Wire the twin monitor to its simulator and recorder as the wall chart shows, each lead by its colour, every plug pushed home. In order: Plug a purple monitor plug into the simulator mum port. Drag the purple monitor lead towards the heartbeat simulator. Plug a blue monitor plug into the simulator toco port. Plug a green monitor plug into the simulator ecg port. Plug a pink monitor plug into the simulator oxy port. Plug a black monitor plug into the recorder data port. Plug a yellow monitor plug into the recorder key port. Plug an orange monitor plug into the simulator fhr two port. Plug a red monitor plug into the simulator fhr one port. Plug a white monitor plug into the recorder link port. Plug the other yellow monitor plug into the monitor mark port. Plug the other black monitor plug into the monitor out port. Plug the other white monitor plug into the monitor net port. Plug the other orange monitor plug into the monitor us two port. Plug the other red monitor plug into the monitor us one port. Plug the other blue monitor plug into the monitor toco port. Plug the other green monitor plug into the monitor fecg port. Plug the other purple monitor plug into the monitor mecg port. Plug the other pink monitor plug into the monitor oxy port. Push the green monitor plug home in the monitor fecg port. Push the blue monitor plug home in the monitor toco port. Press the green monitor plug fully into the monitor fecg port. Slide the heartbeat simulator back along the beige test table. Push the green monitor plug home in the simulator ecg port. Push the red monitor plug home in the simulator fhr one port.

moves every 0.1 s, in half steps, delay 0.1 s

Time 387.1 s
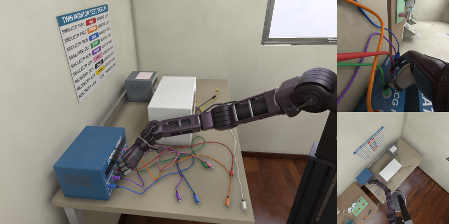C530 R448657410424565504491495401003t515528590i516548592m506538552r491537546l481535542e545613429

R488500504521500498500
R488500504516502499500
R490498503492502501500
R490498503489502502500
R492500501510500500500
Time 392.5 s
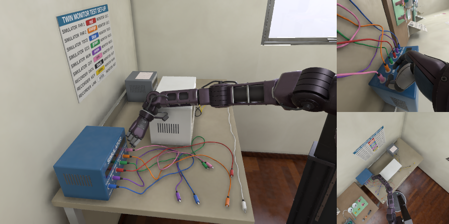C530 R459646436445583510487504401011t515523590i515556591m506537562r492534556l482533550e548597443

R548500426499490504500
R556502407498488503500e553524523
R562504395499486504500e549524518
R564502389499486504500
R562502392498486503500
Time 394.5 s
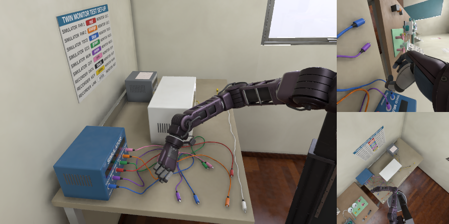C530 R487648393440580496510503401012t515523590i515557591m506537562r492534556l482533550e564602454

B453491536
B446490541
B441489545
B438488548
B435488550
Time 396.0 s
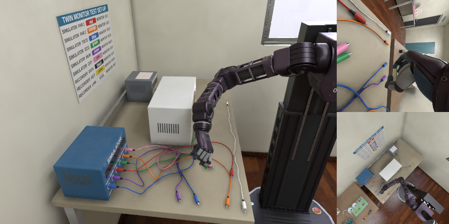C530 R520647409448579469555502416012t515523590i515557591m506537562r492534556l482533550e561602498

B486498511
hold
hold
hold
hold
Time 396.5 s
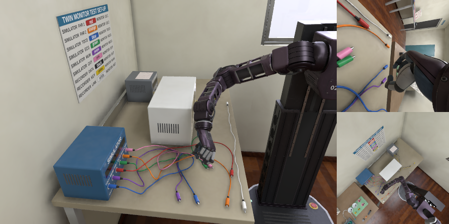C530 R522647409449580468556503417012t515523590i515557591m506537562r492534556l482533550e561602499

hold
hold
hold
R505500496
R515500486499494502500
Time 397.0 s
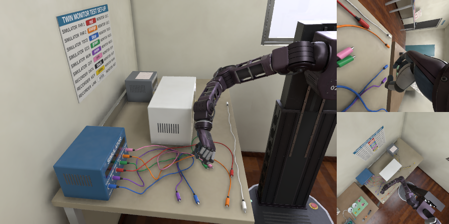C530 R522647410449579468556503417012t515523590i515557591m506537562r492534556l482533550e561602499

R529502474496486502500
R545506458494478505500
R558508446491472506500
R572508433491466506500
R582508426488460506500
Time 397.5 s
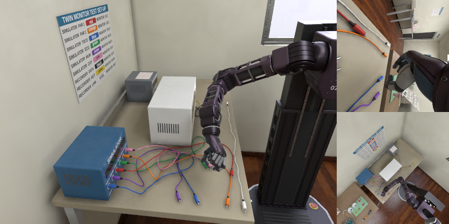C530 R534649398454575453572501430012t515523590i515557591m506537562r492533556l482533550e560605495

R584510423487458508500
R580510425488460506500
R571508435491466506500
R558508446492472504500
R546506459493478503500
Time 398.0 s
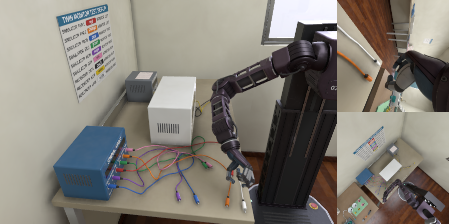C530 R553651380468568434590500456012t515523590i515557591m506537562r492533556l482533550e557610482

R532502472495484504500
R518502486
R506500495500496500500
R503500500
hold
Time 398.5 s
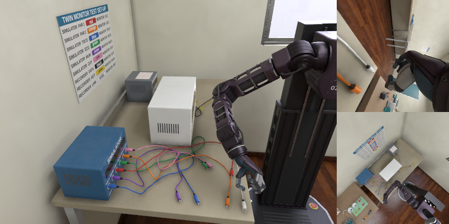C530 R557652376472566430593500463012t515523590i515557591m506537562r492533556l482533550e557612478

hold
hold
R500514500
R496530499
R494544498498500499500
R494550498
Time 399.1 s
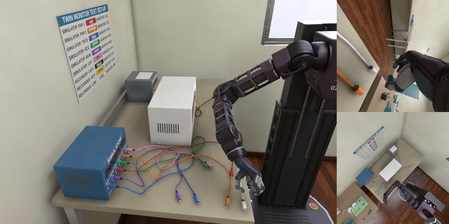C530 R557656376472566430593500464012t515523590i515557591m506537562r492533556l482533550e559615477

R497550500
R499542502
R500534500
R501526498
R503516500
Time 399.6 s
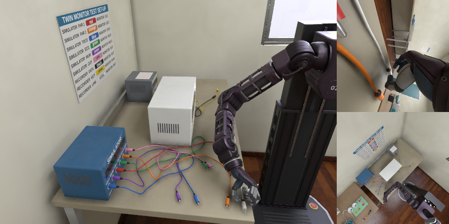C530 R556667376473565429593499464012t515523590i515557591m506537562r492533556l482533550e564621475

hold
hold
hold
Rt501505500i500495500
R500500500
hold
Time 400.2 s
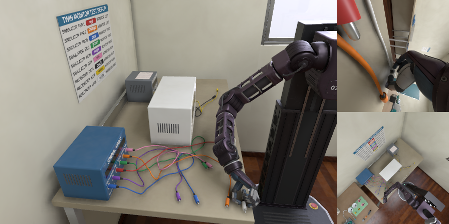C530 R556668376473565430593499463007t514526590i515554591m506537562r492533556l482533550e564621475

Ri501495500
hold
Rt500496500i500495500
Rt501504498i501494497m500500499r500500499l501500499
Rt502513493i503488492m500500497r500500498l501500498
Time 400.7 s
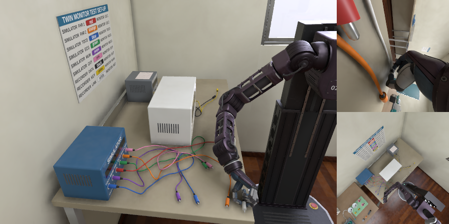C530 R556668376473565430593499463005t514526590i515549592m506537562r492533555l482533550e564621475

Rt503520489i504484488r500500497
Rt502518490m500500497l500500498
R501490498t502519489i504482488m500500497r500500498l500500498
R501474498r500500498
R502454504t502517491i504483489m500500497r500500498l501501498
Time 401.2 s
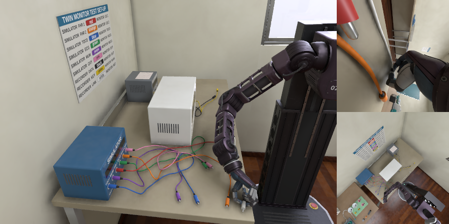C530 R556666376473566430593499463002t515528590i515549592m506537557r492533552l482533547e563620475

R502440514t501512494i503487492r500500498
R502434536500504500500t501508496i502491494m500500498r500500498l500500498
R504440564500508500500i502490494m500500498r500500498l500500498e497460574
R505448589500510497500t501511494i503488492r500501498e519466594
R505452604500512497500t501513493i503486491m500501498l500501499e536470604
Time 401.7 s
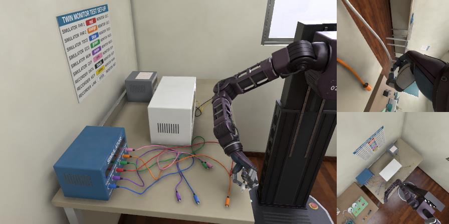C530 R556651389470566431591499459003t515528590i515549592m506537554r492534549l482534544e561610491

R502456604500514497500t501515492i503485490
R501462599501512498500t502517490i504483488r500501499e566492591
R502466587501510498500t502519489i504482486l500501499e578514570
R501472574501510498500e580528549
R501480557501508498500t502520489i504480486r499501499e570532533
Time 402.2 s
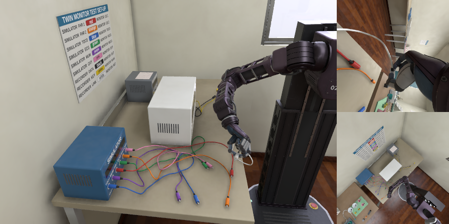C530 R556641413464567434587497450003t515528590i515549592m506538552r492535547l482535543e577609511

R500486542501506498500t502520488e551522519
R500492524
Rt502518489i504481486r500501500
Rt501513493i503485490r500501499
Rt500509496i502489494
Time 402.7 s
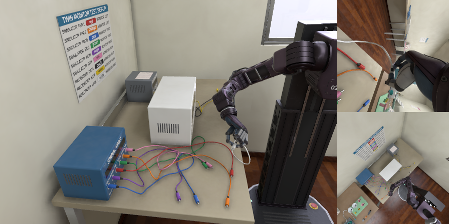C530 R555639419463567436585497448003t515528590i515549592m506538552r491536547l482535542e584611514

R504500498
Ri502489493 B499500499
B494499496
B483498489
B471498482
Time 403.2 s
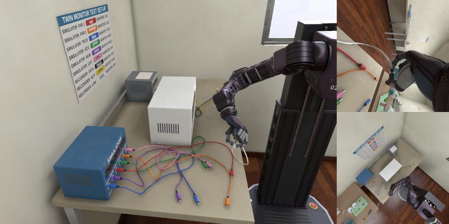C530 R555639423462567437585497447002t513529590i520548592m506538552r491536546l482535542e584611519

B461497475
B452497469
Rt503509496r500500501 B445496464
B441496461
B438496459
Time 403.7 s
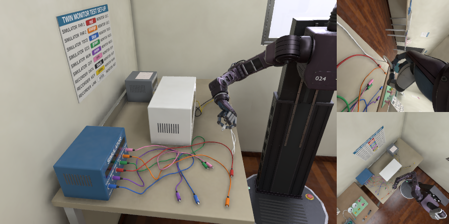C530 R552639462455567441578497437002t514529590i520548592m506538552r491536547l482535542e592611553

B437497460
Rt504509497 B439496461
B444496464
B451497467
B460497473
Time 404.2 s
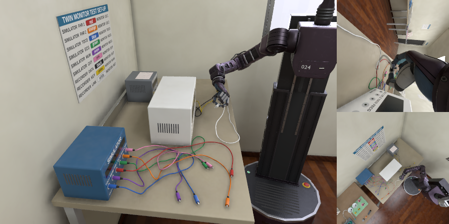C530 R555639508447567448568497427002t516529590i520548592m506538552r491536547l482535542e607611592

B470498480
B480498488
B491499493
B494493489
B490481475
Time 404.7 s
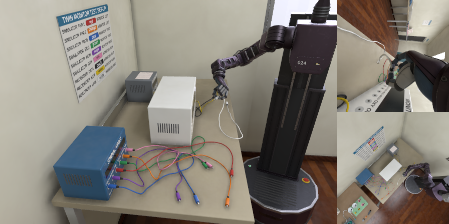C530 R556639522445567451565497424002t516529590i520548592m506538552r491536547l482535542e612612604

B481468458
B474459443
B469454435
B468453433
R504498498t503509496i498489493 B471457440
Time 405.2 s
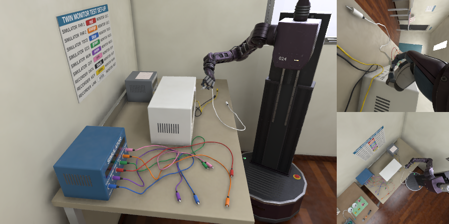C530 R543640569436567462548497412002t516529590i520548592m506538552r491536547l482535542e615611637

B477464450
B485475465
B493488484
Ri501491494
hold
